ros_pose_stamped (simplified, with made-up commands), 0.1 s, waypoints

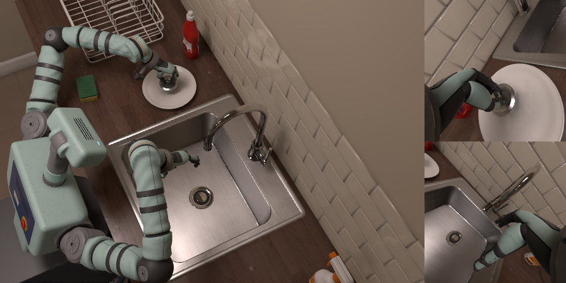R 478 -184 392, 0 0 -100, 100 0 0, 81, tips 13 -10 103, 18 89 104, 3 90 105. L 617 227 226, 0 0 -100, -94 35 0, 9, tips 13 -29 104, 18 -50 105, 4 -51 105. Camera 247 -764 1689, 24 42 -88, 89 -45 3
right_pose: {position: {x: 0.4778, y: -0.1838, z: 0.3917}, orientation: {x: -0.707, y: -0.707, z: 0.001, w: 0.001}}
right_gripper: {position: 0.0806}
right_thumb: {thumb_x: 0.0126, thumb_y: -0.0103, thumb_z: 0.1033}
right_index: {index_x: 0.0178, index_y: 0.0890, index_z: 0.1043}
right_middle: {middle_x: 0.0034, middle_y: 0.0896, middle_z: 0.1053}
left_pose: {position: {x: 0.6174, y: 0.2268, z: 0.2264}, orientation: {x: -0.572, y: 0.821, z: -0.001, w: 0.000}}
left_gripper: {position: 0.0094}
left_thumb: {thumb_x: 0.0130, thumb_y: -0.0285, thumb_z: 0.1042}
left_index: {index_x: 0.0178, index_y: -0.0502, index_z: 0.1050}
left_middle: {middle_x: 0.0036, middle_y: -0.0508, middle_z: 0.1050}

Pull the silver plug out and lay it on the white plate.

right_pose: {position: {x: 0.4780, y: -0.1846, z: 0.3915}, orientation: {x: -0.707, y: -0.707, z: 0.001, w: 0.001}}
left_pose: {position: {x: 0.6176, y: 0.2261, z: 0.2257}, orientation: {x: -0.574, y: 0.819, z: -0.001, w: 0.001}}
left_gripper: {position: 0.0077}
left_thumb: {thumb_x: 0.0130, thumb_y: -0.0293, thumb_z: 0.1032}
left_index: {index_x: 0.0177, index_y: -0.0485, index_z: 0.1041}
left_middle: {middle_x: 0.0036, middle_y: -0.0508, middle_z: 0.1060}
